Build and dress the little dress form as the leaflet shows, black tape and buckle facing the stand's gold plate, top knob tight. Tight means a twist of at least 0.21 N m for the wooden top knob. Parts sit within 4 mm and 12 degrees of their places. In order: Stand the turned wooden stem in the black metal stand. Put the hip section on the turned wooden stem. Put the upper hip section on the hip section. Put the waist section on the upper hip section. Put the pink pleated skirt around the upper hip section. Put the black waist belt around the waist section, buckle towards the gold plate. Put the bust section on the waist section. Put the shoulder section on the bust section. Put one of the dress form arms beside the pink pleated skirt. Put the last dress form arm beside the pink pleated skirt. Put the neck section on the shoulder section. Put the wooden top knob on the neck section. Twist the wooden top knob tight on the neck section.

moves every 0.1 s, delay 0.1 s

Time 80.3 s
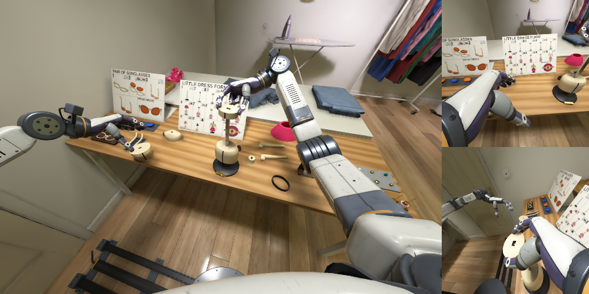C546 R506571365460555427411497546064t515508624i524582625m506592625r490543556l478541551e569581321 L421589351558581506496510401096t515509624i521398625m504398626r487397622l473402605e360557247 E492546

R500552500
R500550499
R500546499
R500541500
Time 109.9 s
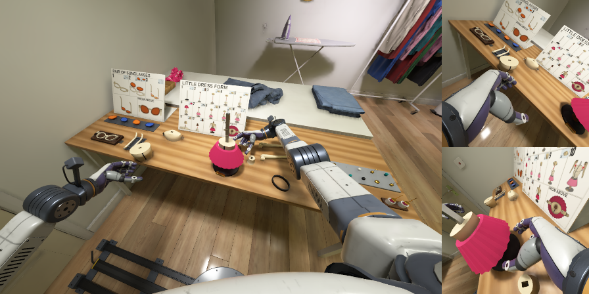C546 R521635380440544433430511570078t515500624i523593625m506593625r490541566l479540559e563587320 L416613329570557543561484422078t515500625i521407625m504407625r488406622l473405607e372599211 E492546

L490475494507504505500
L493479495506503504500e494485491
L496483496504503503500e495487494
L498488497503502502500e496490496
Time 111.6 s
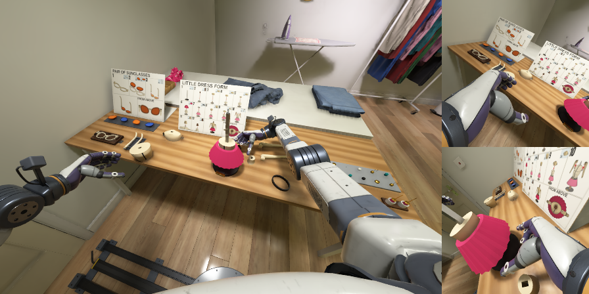C546 R521634380440544433430511570070t515488623i515602625m506544577r490541566l479540559e563587319 L411599325569557545554500416078t515500625i521407625m504407625r488406622l473405607e368588205 E492546

Ri500499500
R507488501501497499500t500510501i500496500m500500499
R517469502503492498500i500497500
R523458499506487497500
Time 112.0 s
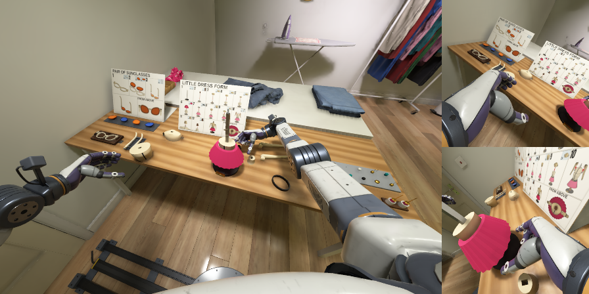C546 R523632380442545432428511569060t515494624i515595627m506543574r490541566l479540559e563586320 L411599325569557545554500416078t515500625i521407625m504407625r488406622l473405607e368588205 E492546

R523460492507484496500
R520469486507482496500i500504498
R519475484507481496500t500501500i500508498 L500500500
R517480483508481497500t501506501i500503499m500500499r500500499l500500499
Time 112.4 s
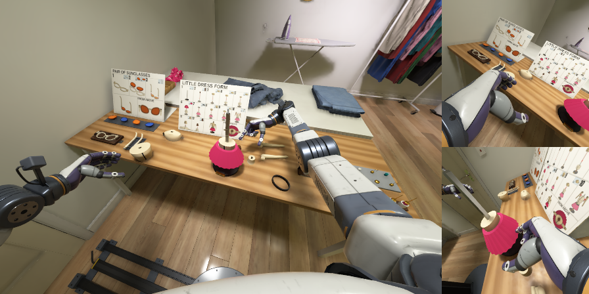C546 R533617376461555426415509552055t515498624i515593627m506543574r490541566l479540559e568581321 L411599325569557545554500416078t515500625i521407625m504407625r488406622l473405607e368588205 E492546

R517484483508482498500t500499500i499503498m500500501r500499500l500499500
R516487482508482498500t500498500i500501499m500500501e518499496
R515490482508482499500l500500501e526493497
R515495481508481499500i500504498e528492495
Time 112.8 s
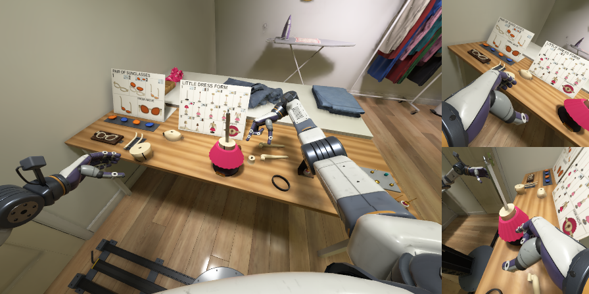C546 R541611369482565426405507529055t515499624i515593627m506543575r490540566l479539559e572581320 L411599325569557545554500416078t515500625i521407625m504407625r488406622l473405607e368588205 E492546

R515498481508482500500e526493495
R514501482508482501500e523493494
R514503482508482501500t500503501i500506499m500500499r500501499e521495493
R514506481508482502500t500508501i500501500m500500498r500501498l500500498e521497492
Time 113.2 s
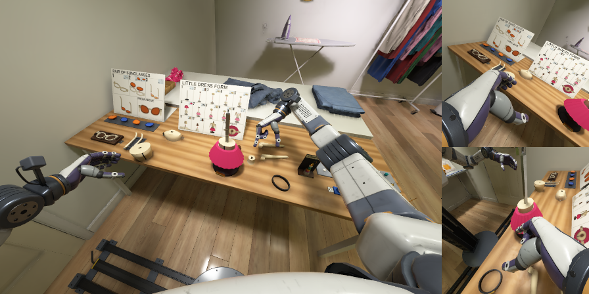C546 R547611362501573432400505505055t515498624i515593627m506543575r490540566l479539560e583578318 L411599325569557545554500416078t515500625i521407625m504407625r488406622l473405607e368588205 E492546

R515508481508482502500t500512501i500496501m500500497r500500497l501500497e520499491
R515511482507482503500t500510500i500494501m500500497r500500497e517500491
R514513482507482503500i500495501m500500497r500500497l501501497e518497491
R514516482508482503500t500489499i500507498m500500503r500500503l500500502e520495490
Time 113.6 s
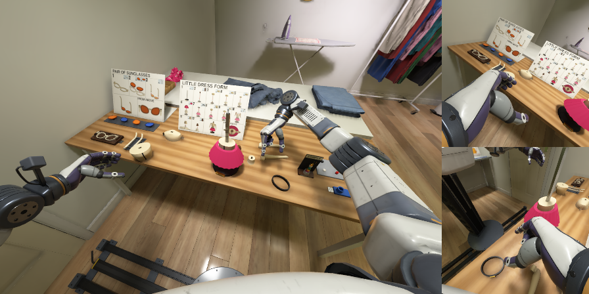C546 R554615355514581443402503480042t515510625i515590628m506544571r490540563l479539557e591577314 L411599325569557545554500416078t515500625i521407625m504407625r488406622l473405607e368588205 E492546

R515518482508482504500i500508497e521493490
R515522482507482505500i500506498m500500503e519494489
R515526481507482505500i500505498l500500501e517499489
R513529483506484505500e514504488
